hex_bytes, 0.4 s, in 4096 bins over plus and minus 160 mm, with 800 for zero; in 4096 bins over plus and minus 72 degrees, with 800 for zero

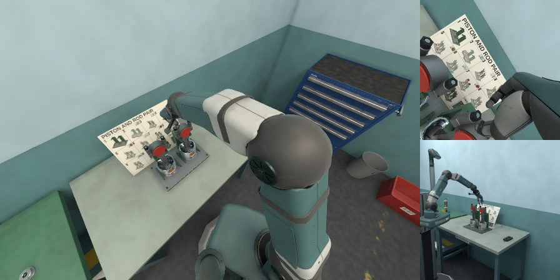R -173 511 446, 12 98 15, -79 0 61, 16, tips 15 25 124, 15 69 125, 7 43 74. Base. Head 26 55. Camera 841, 0 82 57, 100 0 0

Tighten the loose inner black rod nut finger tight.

82E8038E780282B828D40800800800800800800800800800800800800800800
